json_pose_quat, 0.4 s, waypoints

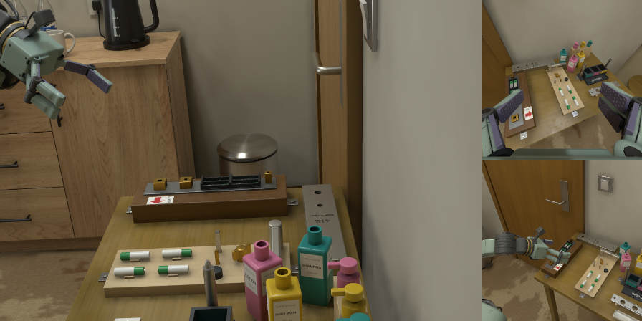R 596 -137 286, 65 -53 -55, -58 -81 9, 120. Base. Camera 671 -1178 610, 15 90 -41, 98 -20 -8
{"arm": {"position": [0.596, -0.137, 0.286], "rotation": [0.181, 0.845, -0.252, 0.437], "gripper": 0.120}, "base": [0.000, 0.000, 0.000]}

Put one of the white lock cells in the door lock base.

{"base": [0.007, -0.006, 0.000]}
